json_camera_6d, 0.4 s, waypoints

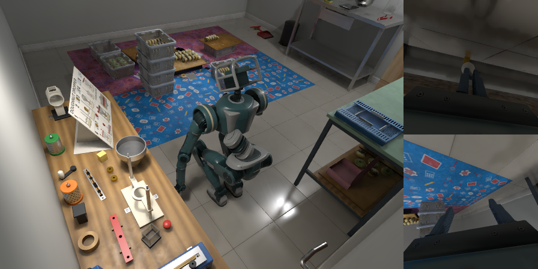R 40 -190 2338, -77 30 57, -28 64 -71, 80. L -316 513 1881, -78 62 -10, 55 61 -57, 9. Base. Camera 1790, 8 -73 -68
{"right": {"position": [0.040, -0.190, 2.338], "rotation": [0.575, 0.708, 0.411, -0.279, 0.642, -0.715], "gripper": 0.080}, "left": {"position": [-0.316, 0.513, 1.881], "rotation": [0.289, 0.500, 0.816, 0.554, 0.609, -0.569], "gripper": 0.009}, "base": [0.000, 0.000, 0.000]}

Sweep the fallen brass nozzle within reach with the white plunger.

{"right": {"position": [0.040, -0.190, 2.338], "rotation": [0.575, 0.707, 0.411, -0.279, 0.642, -0.714], "gripper": 0.080}, "left": {"position": [-0.316, 0.513, 1.881], "rotation": [0.283, 0.504, 0.816, 0.553, 0.609, -0.568], "gripper": 0.000}, "base": [0.001, 0.064, 0.000]}
